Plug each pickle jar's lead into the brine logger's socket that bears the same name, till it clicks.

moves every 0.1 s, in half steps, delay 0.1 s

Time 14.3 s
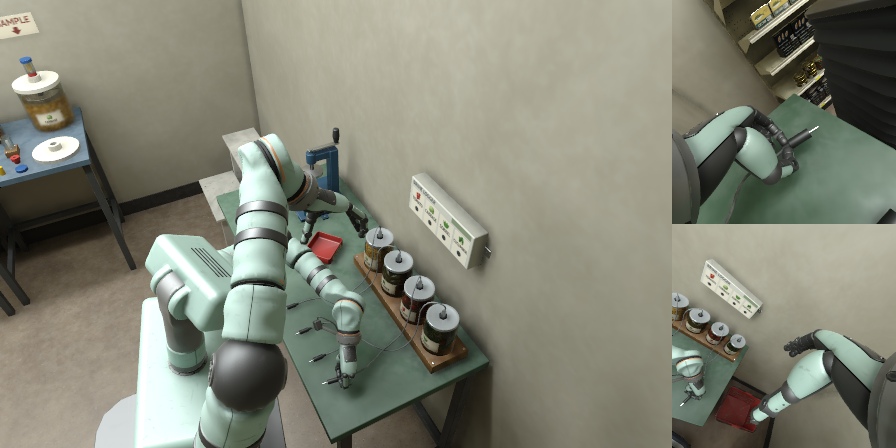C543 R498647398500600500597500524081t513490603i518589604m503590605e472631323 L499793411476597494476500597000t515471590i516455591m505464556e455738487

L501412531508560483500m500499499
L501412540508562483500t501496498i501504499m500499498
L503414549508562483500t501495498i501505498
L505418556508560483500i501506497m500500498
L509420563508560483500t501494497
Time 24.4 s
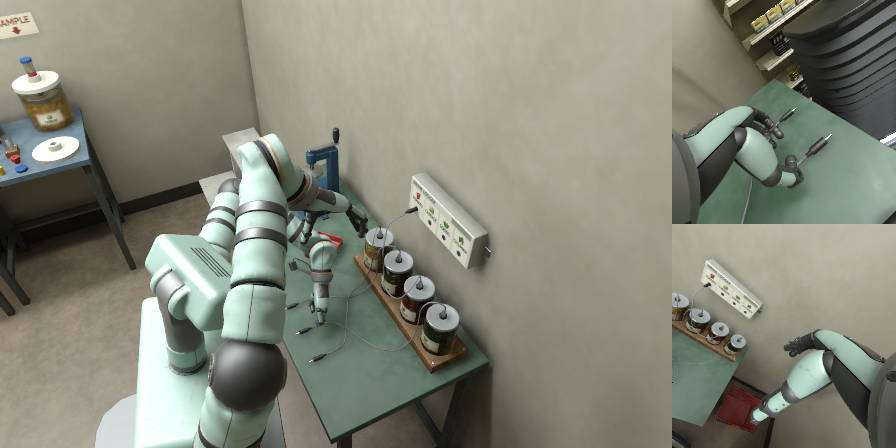C543 R498647398500600500597500524081t513490603i518589604m503590605e472631323 L481790457474596490465500594017t513481591i514439591m506463562e429707500

L494516497499486504500
L497504497500494500500
hold
hold
L494508497t501497500i500502501
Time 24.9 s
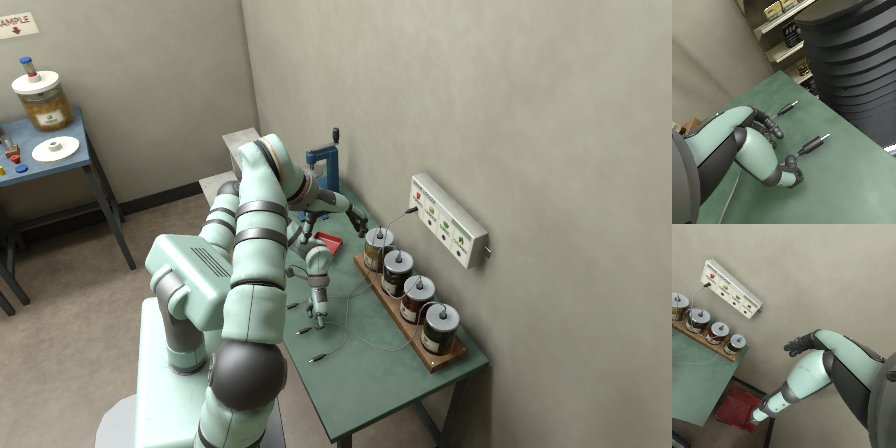C543 R498647398500600500597500524081t513490603i518589604m503590605e472631323 L480793456472595487457500590017t513481591i514439591m506463562e428709500

L490518493t501495500i501505501
L488526492500498500500i501505500
L487530493i501506500
L490522496i500506500
L496510496t500499500i500505500
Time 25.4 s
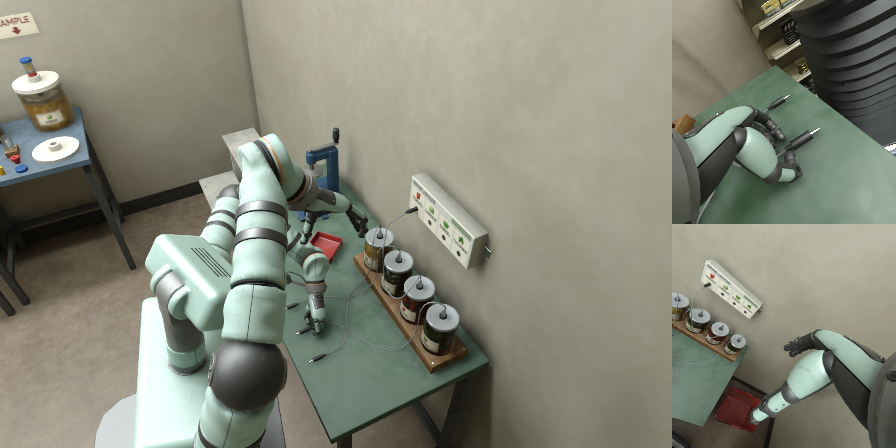C543 R498647398500600500597500524081t513490603i518589604m503590605e472631323 L477800455472595486456500590009t514476591i515446592m506463562e429712500

L497502497t500498500i500506500
Lt500497500i501505500
Lt500497500i501505500
Lt500497500i501505500
Lt500497500i501505499
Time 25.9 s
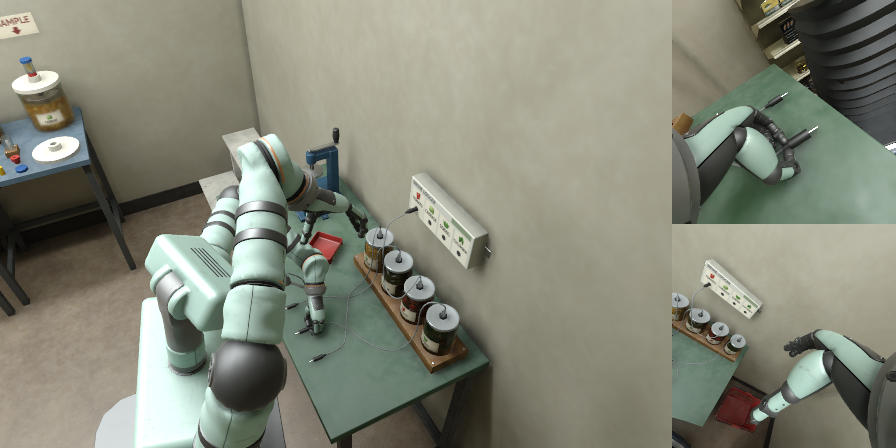C543 R498647398500600500597500524081t513490603i518589604m503590605e472631323 L477801455472595487456500590002t515473590i516454592m506463562e429713500

Lt500496500i500501500
Lt500499499i500502498
Lt500497498i500504497m500500498
Lt500495497i501506496m500500497
Lt501497498i501504498
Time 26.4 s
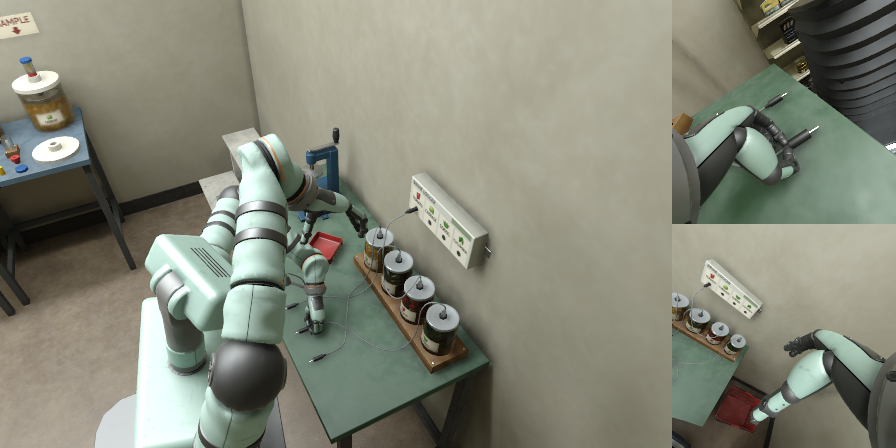C543 R498647398500600500597500524081t513490603i518589604m503590605e472631323 L477801455472595487456500590000t515472590i516456591m506463561e429713500

Lt500498499i500503499m500500497
hold
Lm500500497
L498494496501502499500
L500486497500508497500
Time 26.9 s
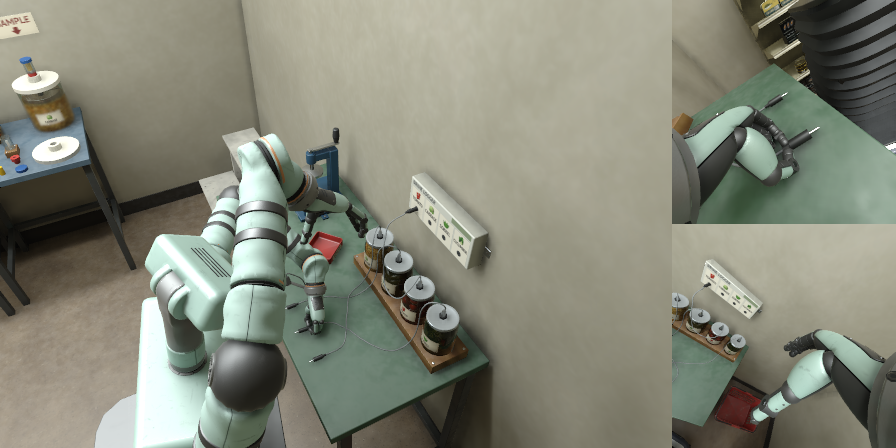C543 R498647398500600500597500524081t513490603i518589604m503590605e472631323 L477801455472595487456500590000t514472590i516456592m506463557e429713500

L500466497503522494500
L501446496504534490500
L508428494505546486500
L513416493507556484500t501496499i501504498
L517414494508560483500m500500499
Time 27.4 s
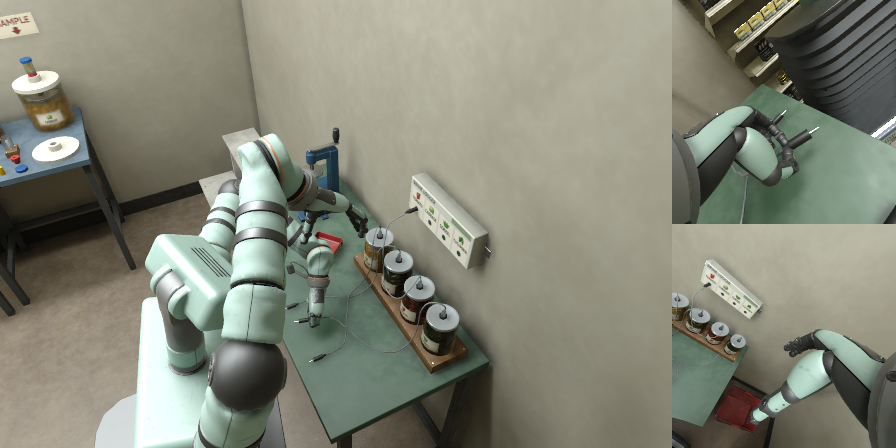C543 R498647398500600500597500524081t513490603i518589604m503590605e472631323 L479788455479598498485499599000t514472590i516456592m506463556e429708500

L524414495508560483500t501495498i501505497m500499498
L531416496508562483500t501494498i501506497
L534418496507562484500t501493498m500500498
L539420496507560484500i501506496m500500498
L544424497508560483500i501507496
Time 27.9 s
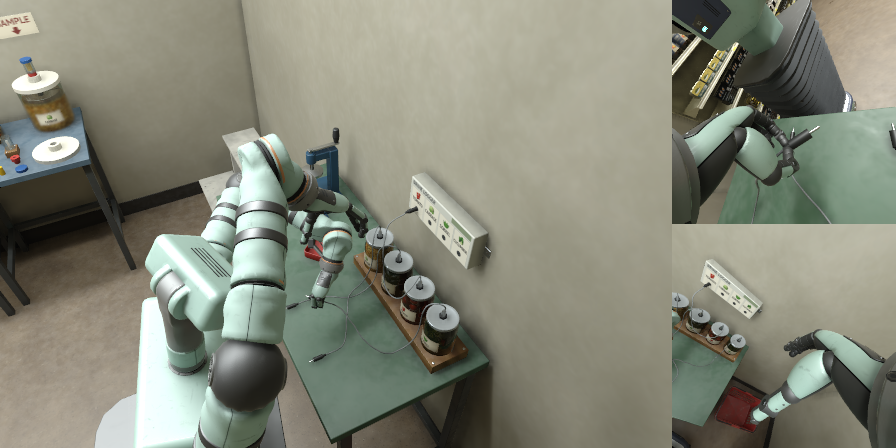C543 R498647398500600500597500524081t513490603i518589604m503590605e472631323 L487766455500599511542490590000t515471590i516457592m506463554e436701499

L548428498508560483500
L552430500508560483500
Re504502504 L557432501508560483500e550468479
L558438502508560483500e549466474
L561442505506560481500e543466475
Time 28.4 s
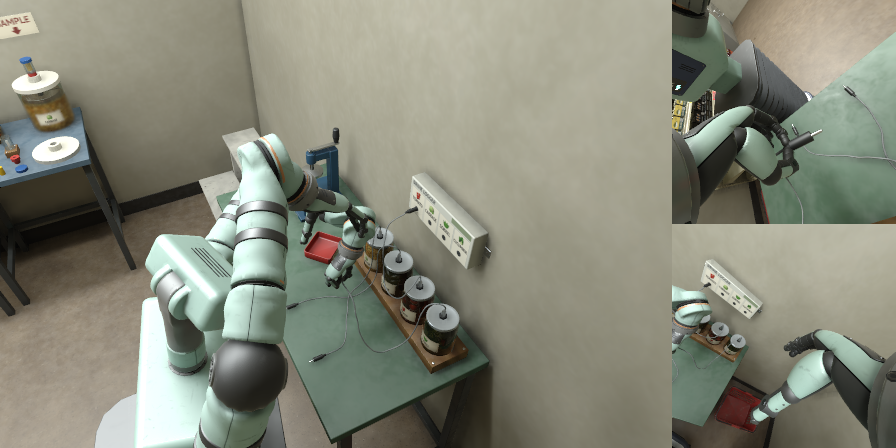C543 R498647398500600500597500524081t513490603i518589604m503590605e472631323 L503747455523597511581474552000t515471591i518457592m506462553e449694495

L564446508508560480500
L570452511509562481500
L573456513509562481500
L573462516508560480500
L576468519508560480500
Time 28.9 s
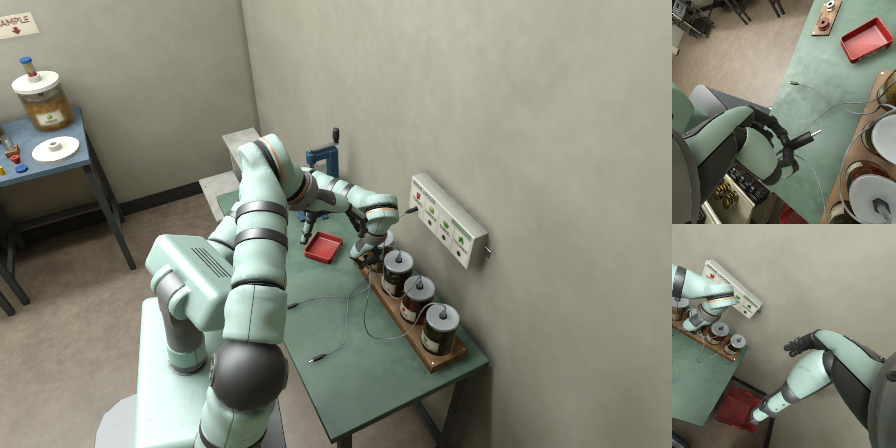C543 R498647398500600500597500524081t513490603i518589604m503590605e473631323 L523734458542591498590457498000t514471591i518457592m506462553e460685487

L577476523508562480500
L576482525508560480500
L574490526508558480500
L572496526508554483500
L562500525507546484500
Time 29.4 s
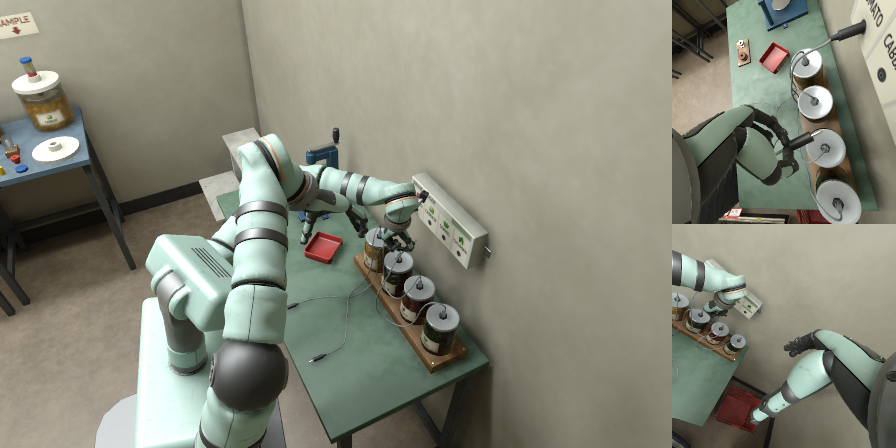C543 R498647398500600500597500524081t513490603i518589604m503590605e472631323 L545729465550583476566446449000t514471591i518457592m506462553e467682481

L550504522505538486500
L536506517504526490500
L523504511503518491500
L511502505i500506496
L504500501500504497500t501496498i499504497
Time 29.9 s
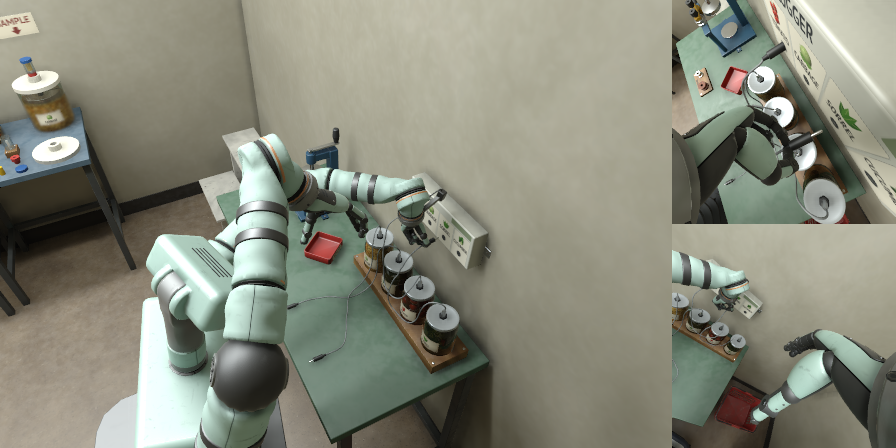C543 R498647398500600500597500524081t513490603i518589604m503590605e472631323 L556730469549580465545443431000t514471591i518457592m506462553e472684479

Li499503498m500500501
Lm500500502
L497496497i500504498m500500503
hold
hold
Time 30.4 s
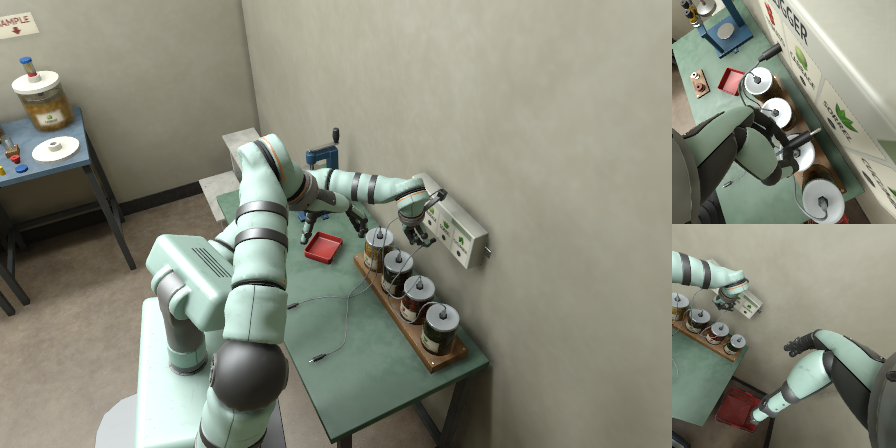C543 R498647398500600500597500524081t513490603i518589604m503590605e472631323 L556730470549580465543442431000t514472591i516457592m506463555e472685479

hold
L500496497500500503500
L501496499497500506500
L504498498496500510500
L507498501495500511500
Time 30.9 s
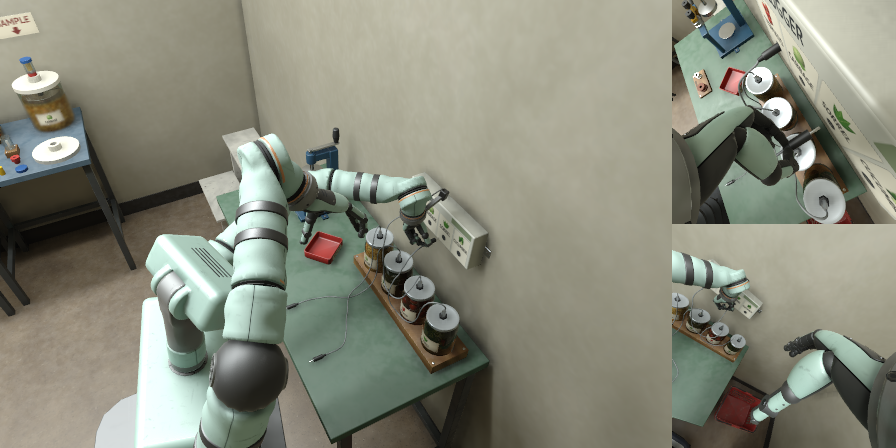C543 R498647398500600500597500524081t513490603i518589604m503590605e472631323 L557730470546581463545443432000t515472591i516457592m506463556e473685478

L509498503496500510500
L509496503497502506500
L510496504
L510496504
L506496503
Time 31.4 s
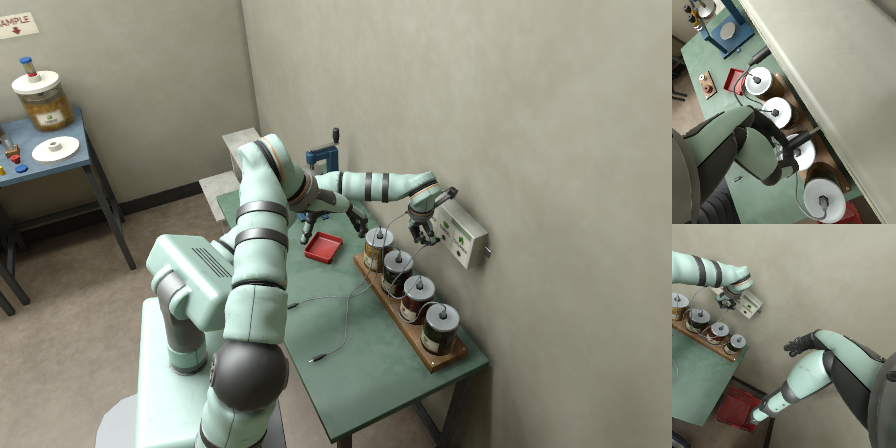C543 R498647398500600500597500524081t513490603i518589604m503590605e472631323 L560730471541582460548444433000t514472591i516457592m506463556e478685473

L504496501i501505497
Lt502495498m500500499
L504500501t502494498i501506497
Lt502493497i501507496m500500498
L504498501
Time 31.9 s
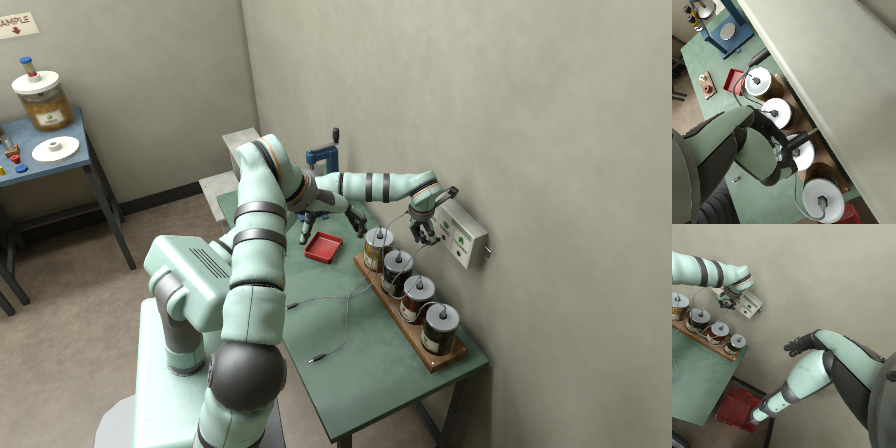C543 R498647398500600500597500524081t513490603i518589604m503590605e473632323 L560730471541582460548444433000t513471590i516456592m506463555e479685472

Lt503493497i502508495m500500498
hold
hold
L503498500
L500498500
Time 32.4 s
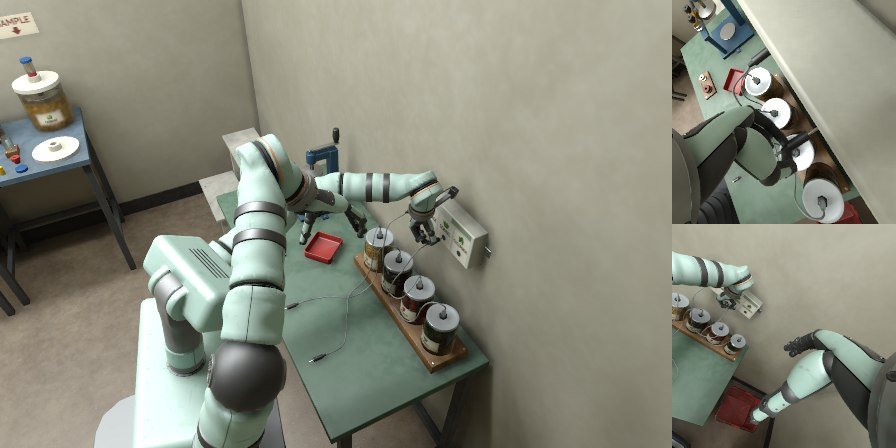C543 R498647398500600500597500524081t513490603i518589604m503590605e473632324 L560730471541582461548444433000t513471590i516456592m506463553e480685472

L496498499
L491498495
L487496493
L484494491i501506496
L483494489t501496498i501504497
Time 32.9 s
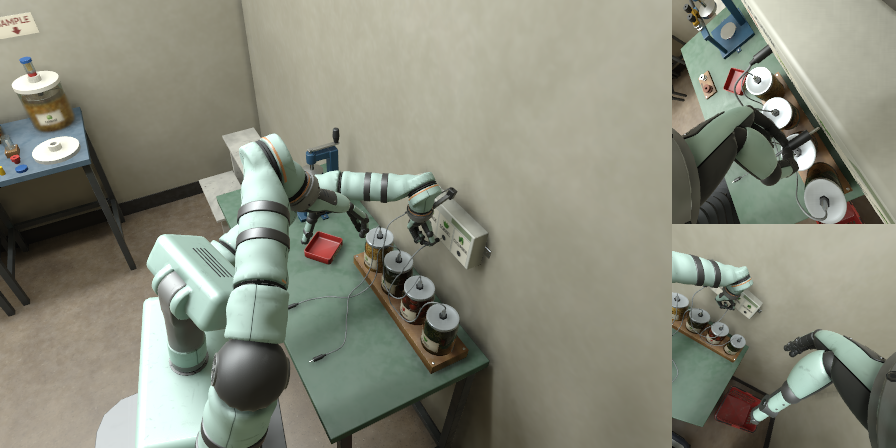C543 R499647399500600500597500524081t513490603i518589604m503590605e473632323 L559730471541582461548444433000t514471591i516457592m506463553e478685474

L484496491t501496499i501504498m500500501
Lm500500502
L496498496m500500503
hold
hold
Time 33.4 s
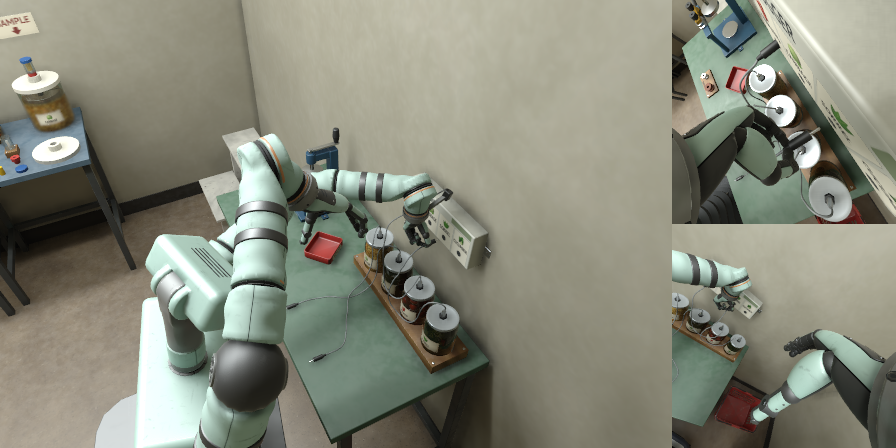C543 R498647398500600500597500524081t513490603i518589604m503590605e472631323 L556730470541582461548444433000t514472591i516457592m506463555e475684476

hold
hold
hold
L500494500
L503494500500502500500
L507494501500504500500
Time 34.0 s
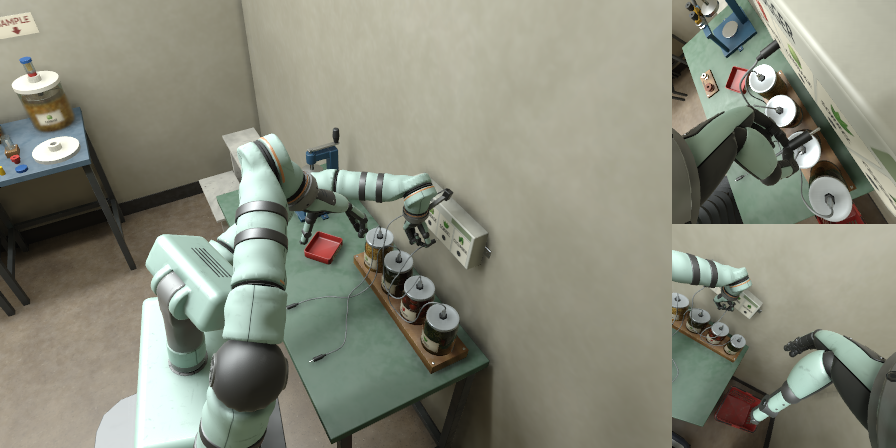C543 R498647398500600500597500524081t513490603i518589604m503590605e472631323 L556730470541582461548444433000t514472591i516457592m506463556e475684475

L509494503500504500500
L509494503
L509496503501502499500
L509496503
L507496504
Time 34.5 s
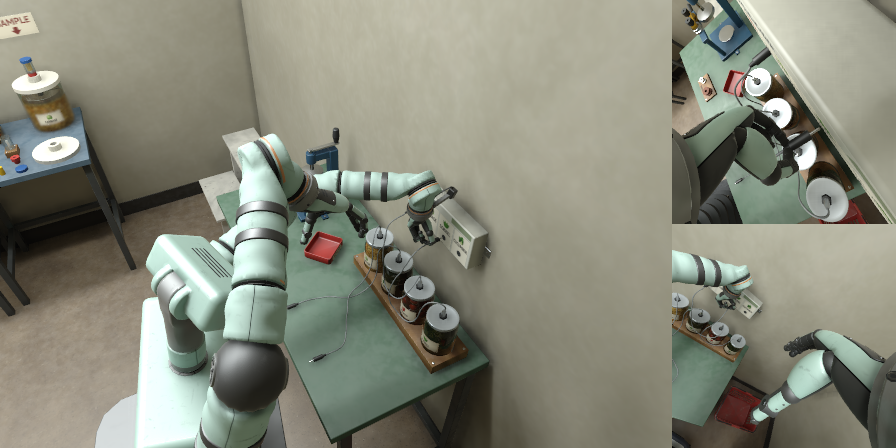C543 R498647398500600500597500524081t513490603i518589604m503590605e472631323 L559730471540582459546444431000t514472591i516457592m506463556e478685473

L504496501
L503496500
Lt502495498i501505497
Lt502494497i501506496m500500499
L501498499m500500498
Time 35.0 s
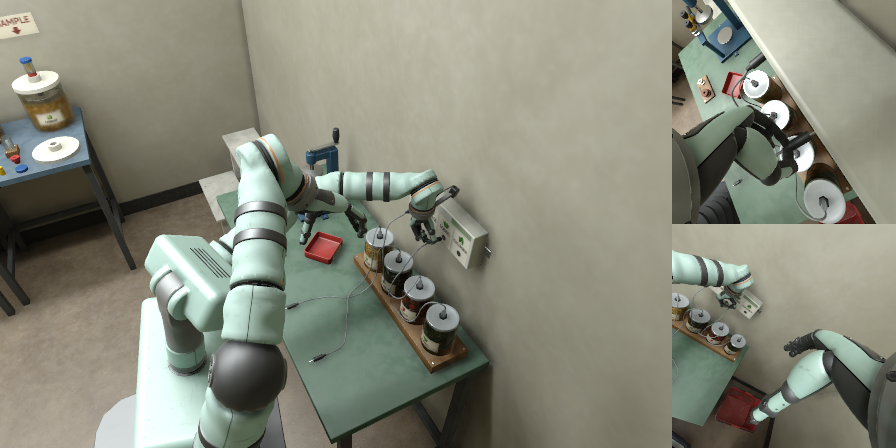C543 R498647398500600500597500524081t513490603i518589604m503590605e472631323 L560730472540582459546444431000t514472591i516457593m506463556e479685472

Lt502493497i501507495
Lt502492497i501508495m500500498
L504496498t502489495i500511492
L510496498t502484491i500515488
L513498501t503486492i503514489
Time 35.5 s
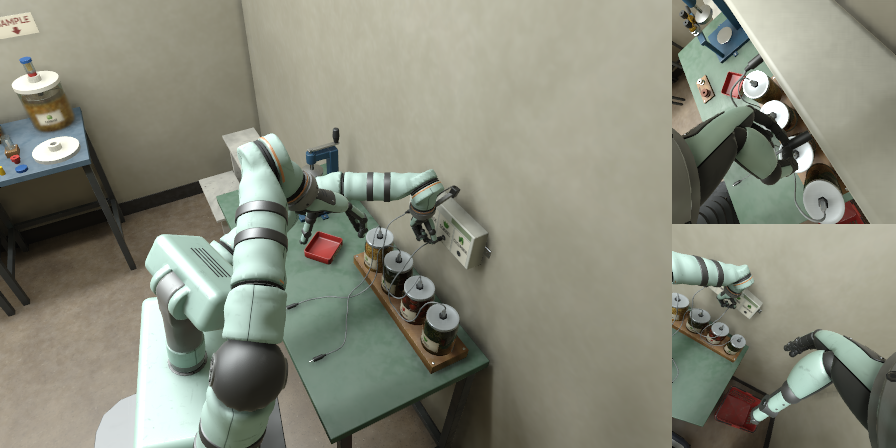C543 R498647399500600500597500524081t513490603i518589604m503590605e473631323 L561730472540582459546444431000t513470590i516457592m506462553e480685471

L517498502t504485491i504515488
L520500505t504486492i504516488
L521500506
L517500505
L514498505
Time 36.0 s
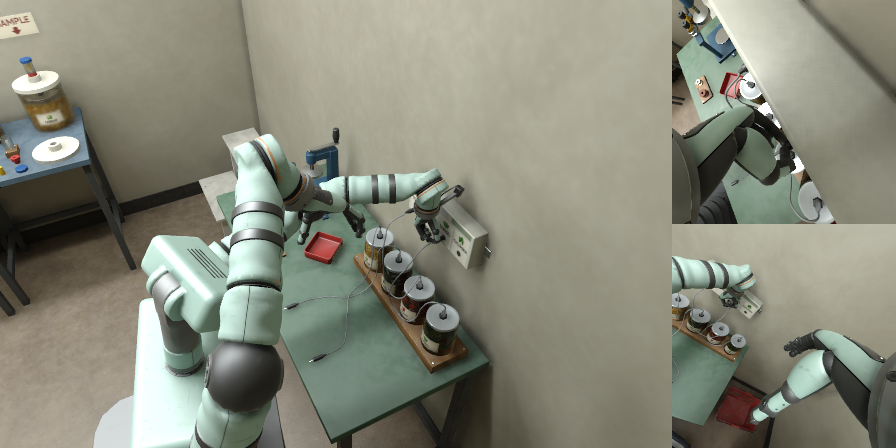C543 R497646398500600500597500524081t513490603i518589604m503590605e473632324 L564730473540582459546443432000t512468589i516455593m506463553e484687466

L510498504
L504498501
L497498500
L493496499
L490494499
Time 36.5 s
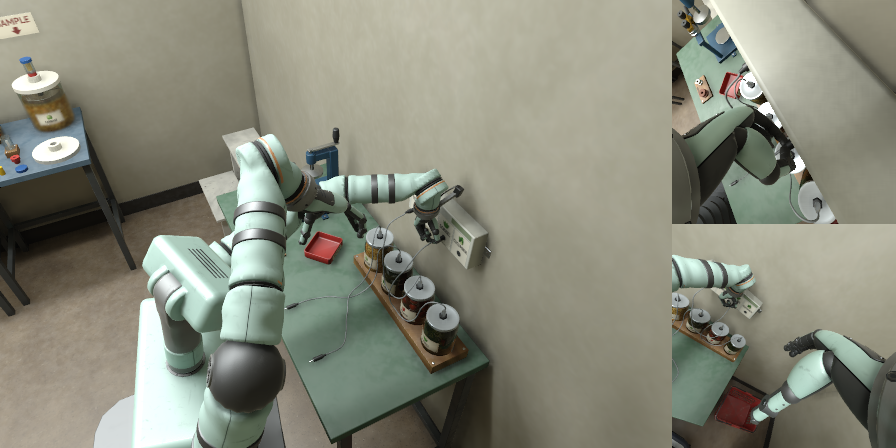C543 R498647398500600500597500524081t513490603i518589604m503590605e473632324 L563730472540582460546444431000t512468589i516456593m506463553e483686468

hold
hold
hold
Lt502492496i502508493m500500502
Lt501502500i500494498m499500504
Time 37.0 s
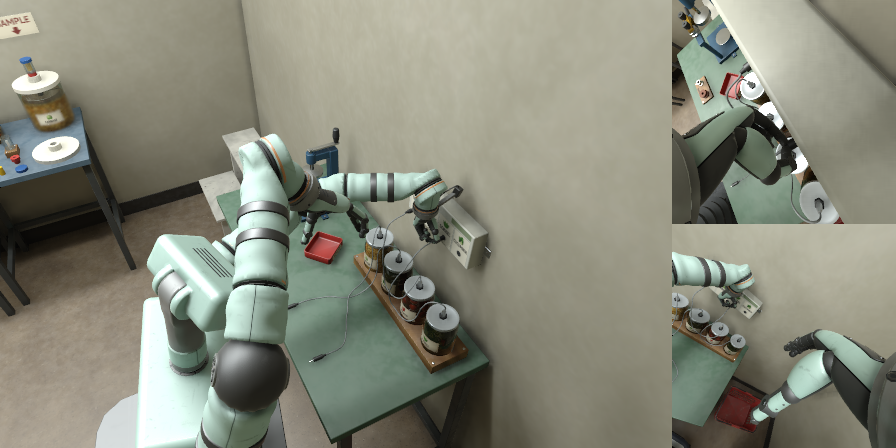C543 R498647398500600500597500524081t513490603i518589604m503590605e472631323 L563730473540582459546444431000t514469590i516457592m506463553e481686470

Lt500511500i498484499m499501508
Lt500513501i498483500
hold
Lt500504500i499496500m500500503
hold
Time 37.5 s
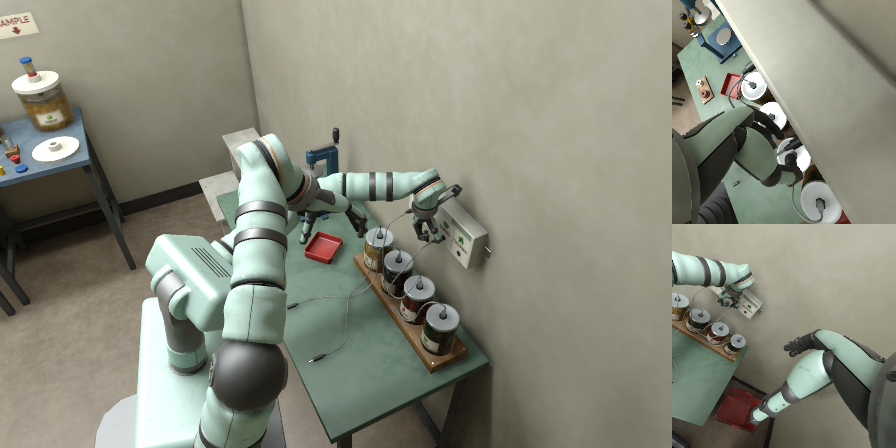C543 R498647398500600500597500524081t513490603i518589604m503590605e472631323 L562730473540582459546444431016t514481591i514440591m505464561e481685470

Lm500500501
hold
hold
L493492499
L487486499500498503500
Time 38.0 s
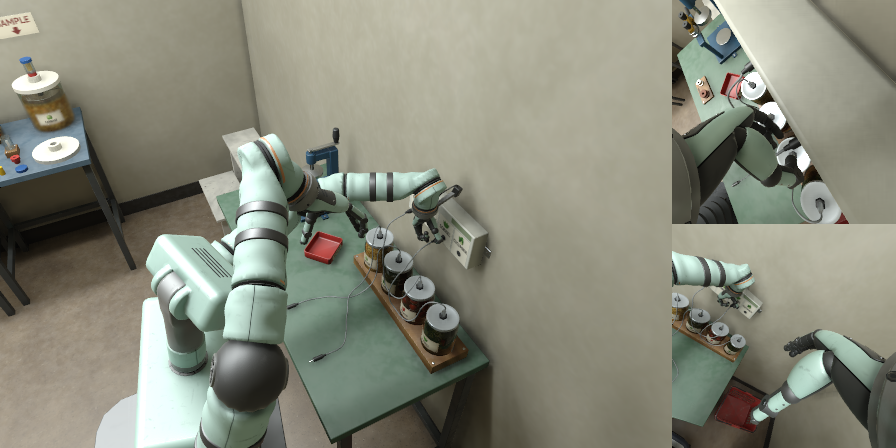C543 R498647398500600500597500524081t513490603i518589604m503590605e472631323 L562730473540582459546444431017t514482590i514440591m505464563e481685470

L481482496500486506500
L471480492497470509500
L461480486498454514500
L454480482496444519500
L447486475495440520500
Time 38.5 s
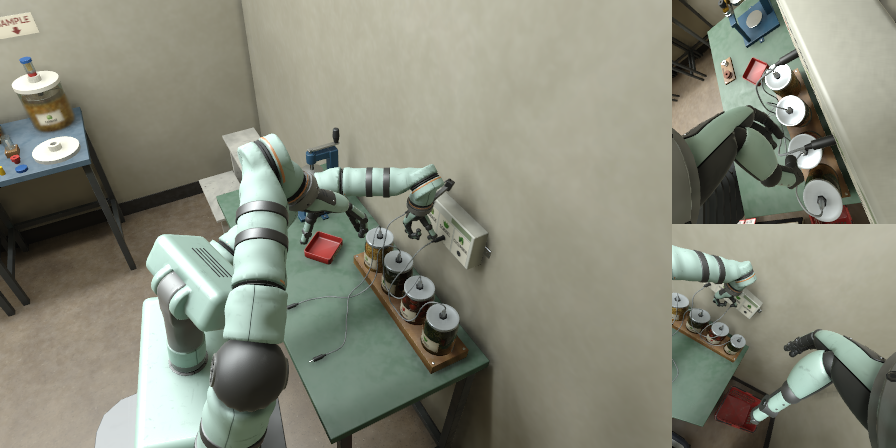C543 R498647398500600500597500524081t513490603i518589604m503590605e472631323 L555725472543585469567448448017t514482590i514440591m505464563e479682471

L442492468495440520500
L439500465496440521500
L437506462496440521500
L435514458495438520500
L434522457494438521500
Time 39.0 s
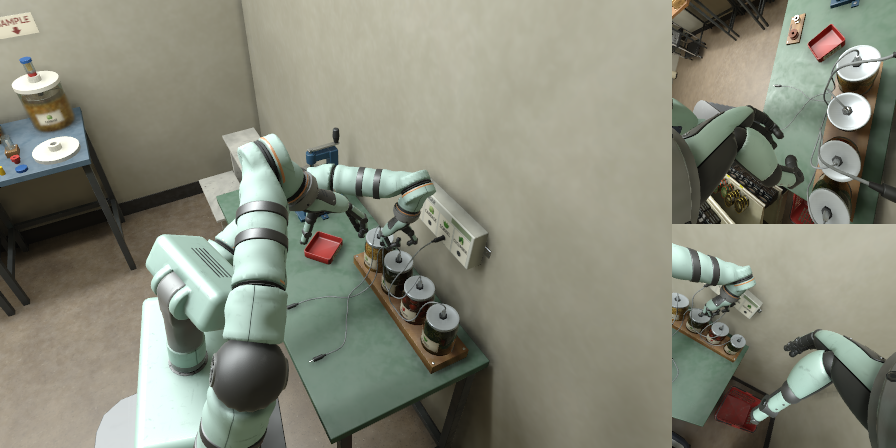C543 R498647398500600500597500524081t513490603i518589604m503590605e472631323 L539726464538592490592461497017t514482590i514440591m505464563e474680475

L435528455494440521500
L435534455495440520500
L435544455495438520500
L438550455494438521500
L439556457494440521500
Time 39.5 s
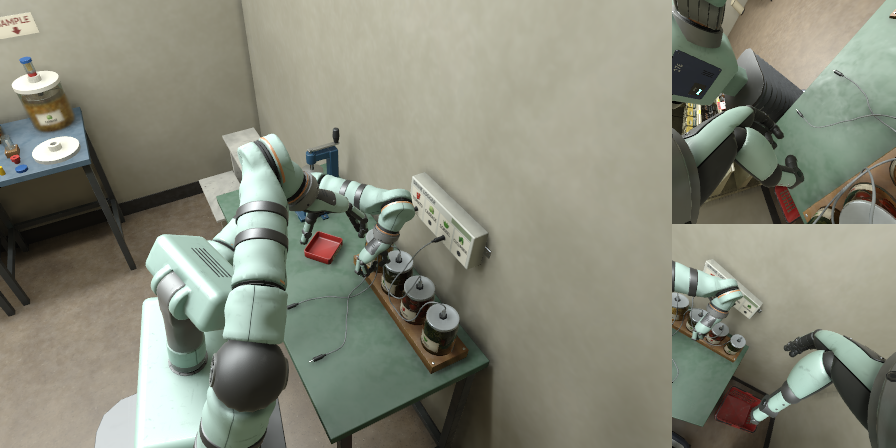C543 R498647398500600500597500524081t513490603i518589604m503590605e472631323 L521736453522597505583479552017t514482590i514440591m505464563e466689485

L441562458494440521500
L445568459494438521500e461566530
L448574462495438520500
L451578465495440520500
L454582467494440519500
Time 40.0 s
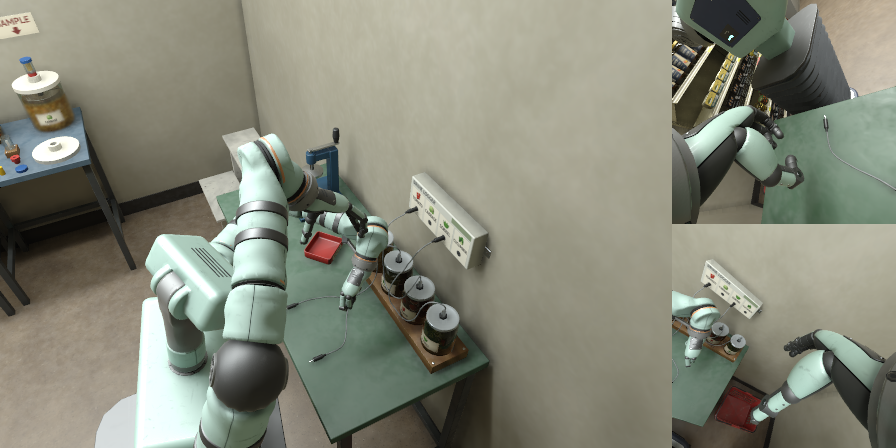C543 R498647398500600500597500524081t513490603i518589604m503590605e473631323 L506755443499600507543494590017t514482590i514440591m505464563e457705493

L457584470495440517500
L461586474496440519500
L465584478494440519500
L471580481495444517500
L475572485496450516500
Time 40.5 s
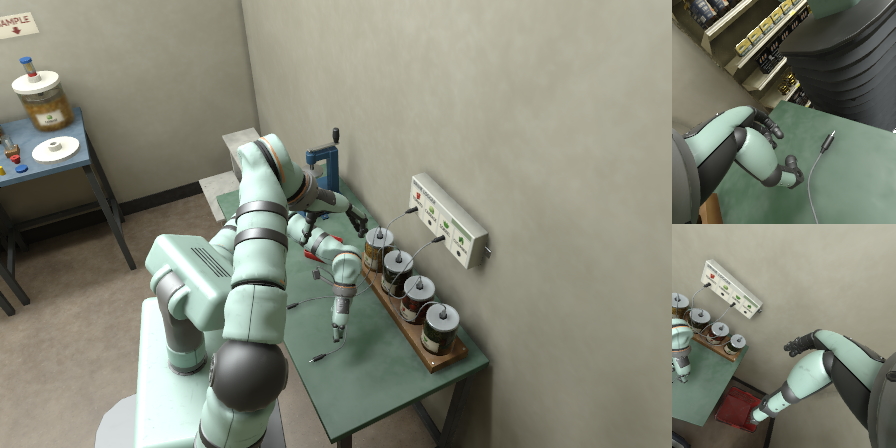C543 R498647398500600500597500524081t513490603i518589604m503590605e473631323 L495779436480598497488501599017t514482590i514440591m505464563e445718497

L481560488496456513500
L488542492497468509500
L491528495500478506500
L494514497500488503500
L497504497500494500500
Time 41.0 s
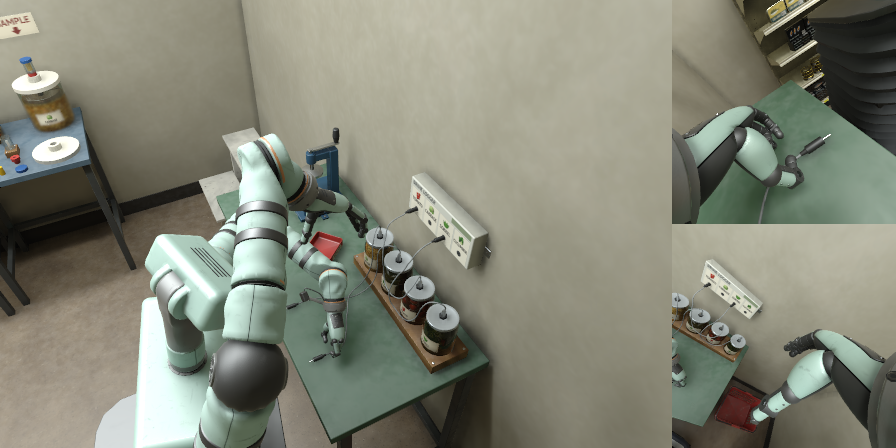C543 R498647398500600500597500524081t513490603i518589604m503590605e473631323 L491793434472595487457500590017t514482590i514440591m505464563e438726497

hold
hold
hold
L494506497t501495500i501505500
L490518493
L488528492i501505500
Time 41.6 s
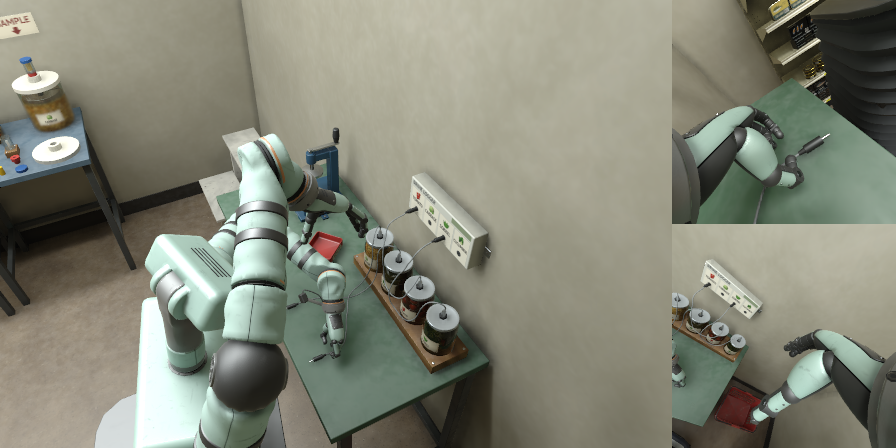C543 R498647398500600500597500524081t513490603i518589604m503590605e473631323 L490794433473595486456500590016t514481590i514441591m505464563e437726497

L487532493i500505500
L490522493t500499500i500505500
L494510495t500498500i500505500
L497502497t500497500i501505500
L499498499t500497500i501505500
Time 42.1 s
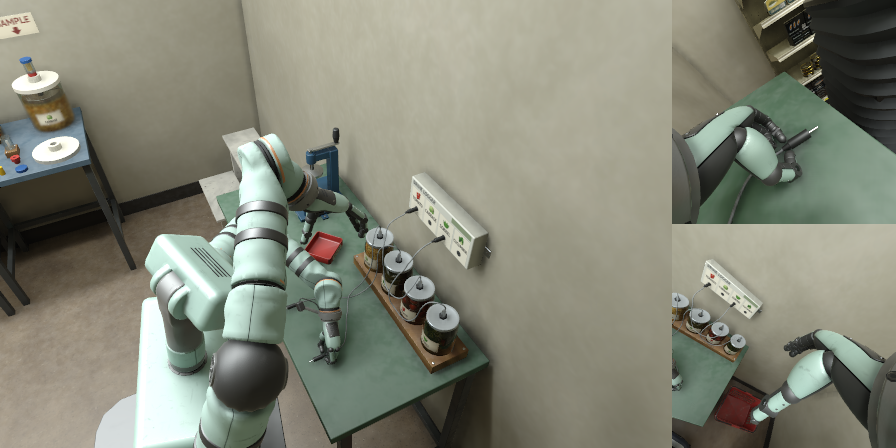C543 R498647398500600500597500524081t513490603i518589604m503590605e473631323 L488801432473595486456500590007t515476590i515449592m505464562e437730496

Lt500497500i501505500
Lt500497500i500505500
Lt500497501i500505500
Lt500496501
Lt500499499i500501499
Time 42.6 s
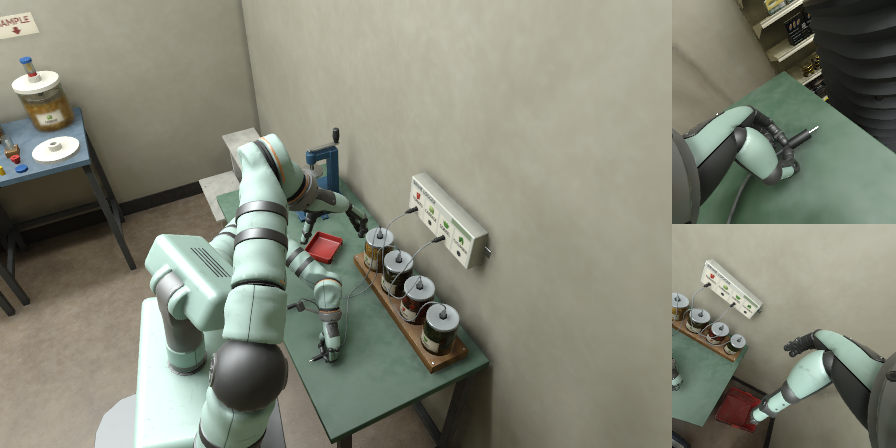C543 R498647398500600500597500524081t513490603i518589604m503590605e473631323 L488801432473595486456500590000t515472590i516455592m505464562e437730496

Lt500497498i501503497m500500498
Lt500495497i501506496m500500497
Lt500497499i501503498
Lm500500497
hold
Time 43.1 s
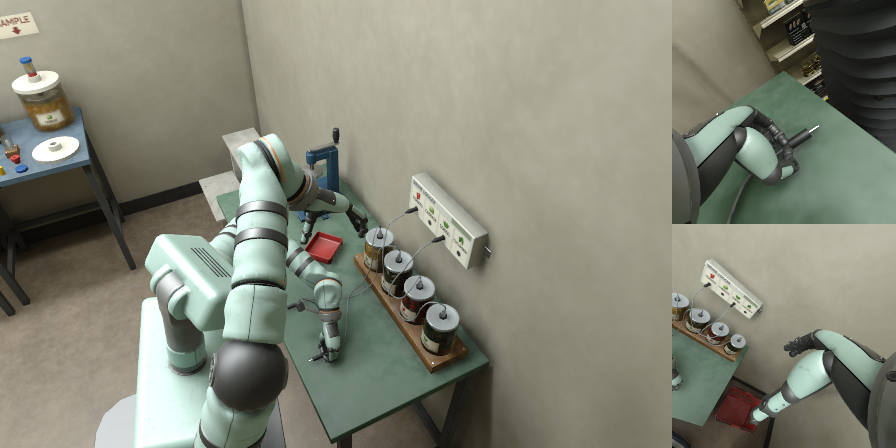C543 R498647398500600500597500524081t513490603i518589604m503590605e473631323 L488801432473595486456500590000t515471590i516456591m505464560e437730496

Li500503499m500500497
L499492499500504500500
L499486499501508499500
L500468497503520494500
L501446499504534490500
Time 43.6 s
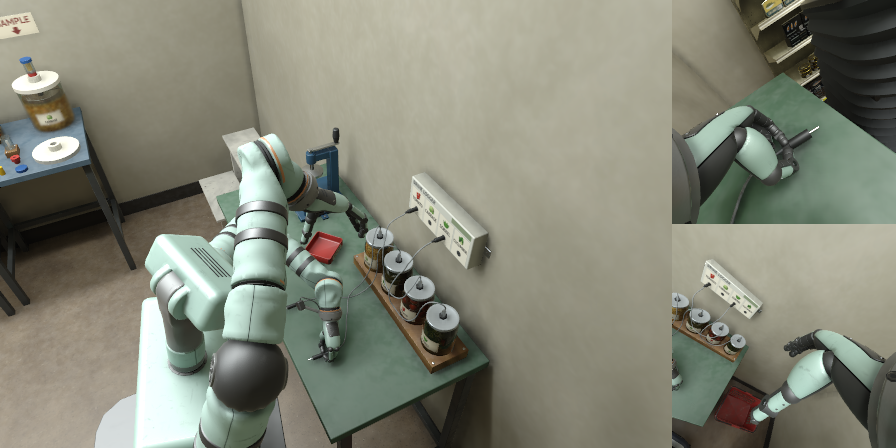C543 R498647398500600500597500524081t513490603i518589604m503590605e473631323 L488800432473595488459500591000t515471590i516456592m505464556e437730497

L503428503507548487500
L504418507507556484500t500496499i501504498m500499500
L510414512508560483500i501505498m500499499
L512414517508562483500t501495498i501505497m500499498
L516414521508562483500t501494498i501506497
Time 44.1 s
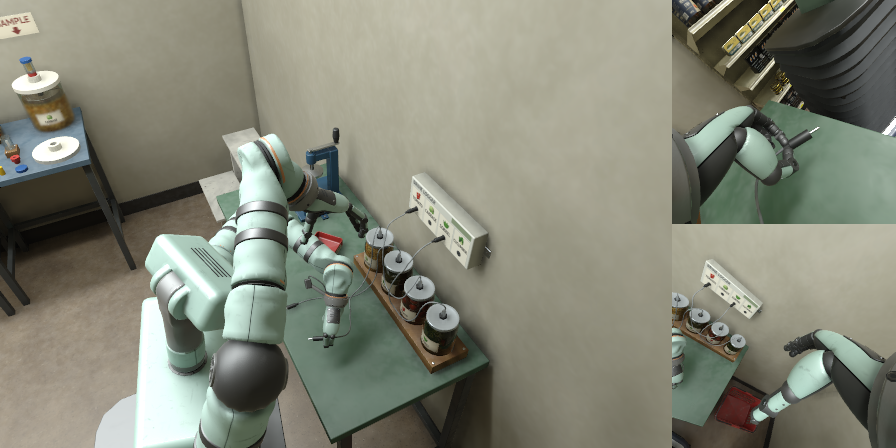C543 R498647398500600500597500524081t513490603i518589604m503590605e473631323 L490781435485599503503497600000t514471590i516456592m505463556e443719497

L519416526508560483500t501493497i501506496m500500498
L524420530508560483500i501507496
L527422533508560483500
L531426537508562483500
L534430540508562483500
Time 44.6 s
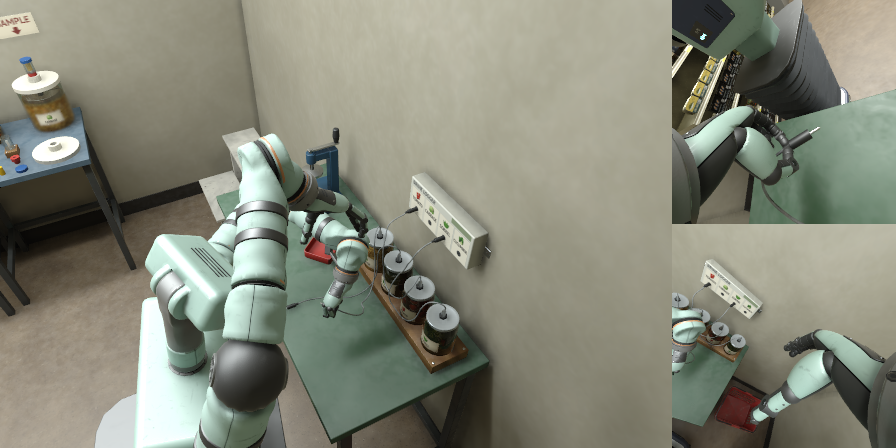C543 R498647398500600500597500524081t513490603i518589604m503590605e473631323 L497759443507599513556486582000t515471590i516457592m505463553e450705496

L538434541508560483500
L541436544508560483500
L544440547509560481500
L548446548509560481500
L552452549509560481500
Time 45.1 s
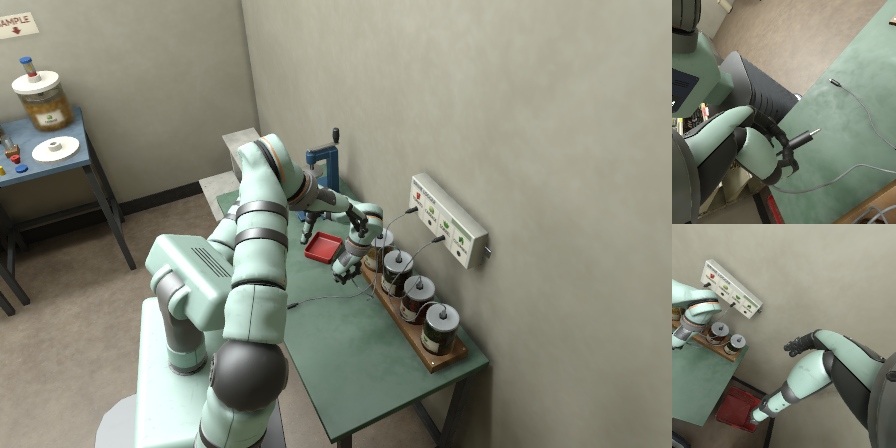C543 R498647398500600500597500524081t513490603i518589604m503590605e473631323 L509742456530595507588469537000t514471590i517457592m505463553e454693492

L554456551511562480500
L557462551511562480500
L561468552509560481500
L567474552509560481500
L568482550511560480500
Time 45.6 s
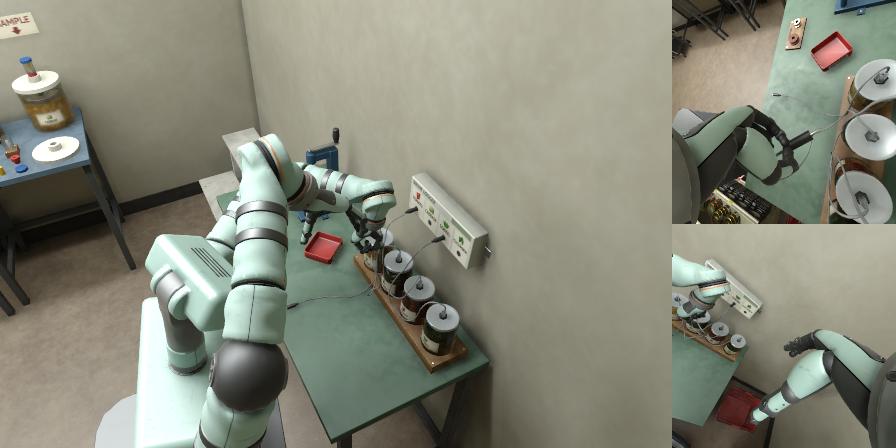C543 R498647398500600500597500524081t513490603i518589604m503590605e473631323 L525731469546588491586453482000t514471590i517457592m505463553e456684489

L567488546509558481500
L565494542509554481500
L556500536508546483500
L548504528505536486500
L536502520504526490500
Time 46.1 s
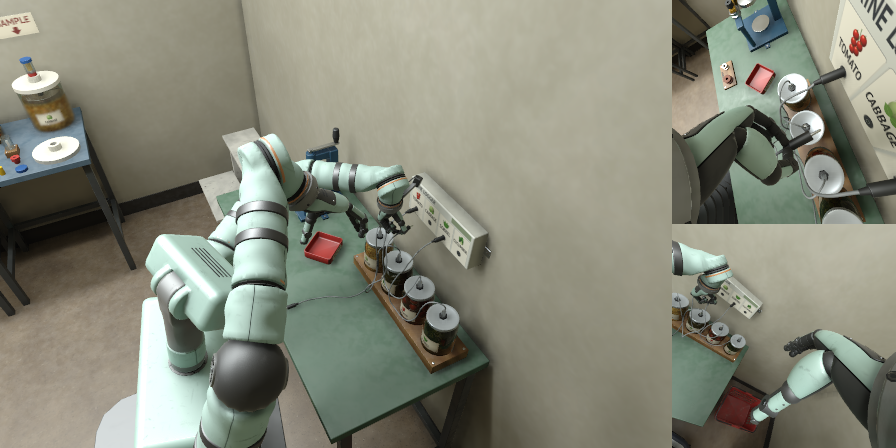C543 R498647398500600500597500524081t513490603i518589604m503590605e473631323 L543729481549582471557444440000t514471590i517457592m505463553e461685487

L524502512504518493500
L513502507503510494500i501506497m500499499
L506498503t501496498i500504498
Lt501497499m500500501
L498496496501500499500i499503498m500501502
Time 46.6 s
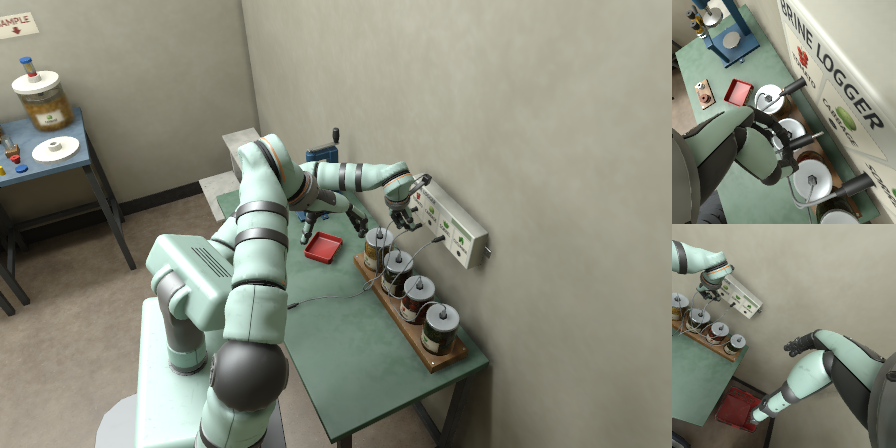C543 R498647398500600500597500524081t513490603i518589604m503590605e472631323 L549730485549580465544443431000t514471590i518457592m505462553e464687486

Lm500501503
hold
L499498499
hold
hold
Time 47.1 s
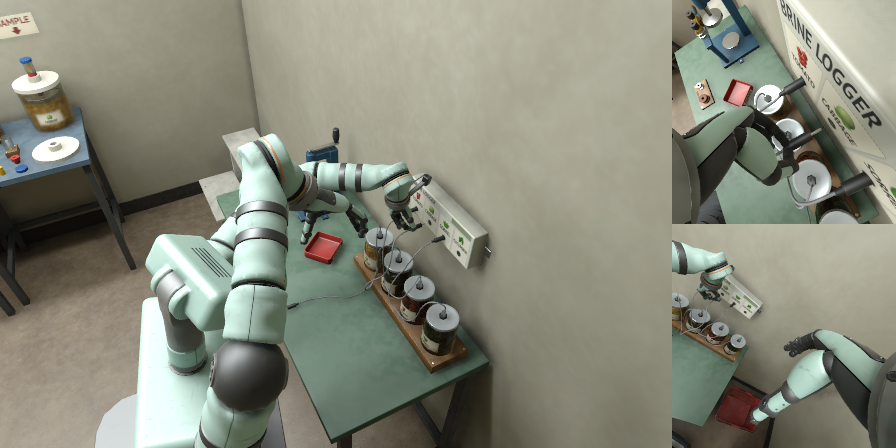C543 R498647398500600500597500524081t513490603i518589604m503590605e473631323 L549730485549580465544443431000t514472591i516457592m505463556e464687486

hold
hold
hold
L501496499499500501500
L503496500499502504500
